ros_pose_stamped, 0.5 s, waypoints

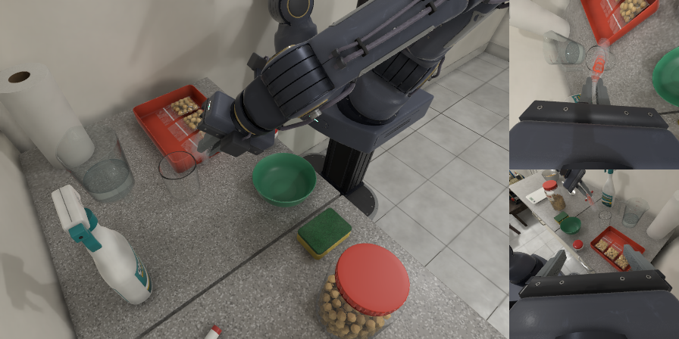R 293 -156 334, 55 60 -58, 74 -67 2, 110. L 561 159 193, 35 -57 -75, -67 41 -62, 7. Camera 711 517 579, -37 -53 -77, -80 59 -2
right_pose: {position: {x: 0.2932, y: -0.1559, z: 0.3342}, orientation: {x: -0.812, y: -0.363, z: -0.421, w: 0.178}}
right_gripper: {position: 0.1100}
left_pose: {position: {x: 0.5610, y: 0.1589, z: 0.1932}, orientation: {x: -0.414, y: 0.838, z: -0.354, w: 0.033}}
left_gripper: {position: 0.0073}

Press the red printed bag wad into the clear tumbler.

right_pose: {position: {x: 0.2930, y: -0.1560, z: 0.3343}, orientation: {x: -0.811, y: -0.363, z: -0.422, w: 0.178}}
left_pose: {position: {x: 0.5862, y: 0.1034, z: 0.1942}, orientation: {x: -0.210, y: 0.911, z: -0.259, w: 0.244}}
left_gripper: {position: 0.0083}
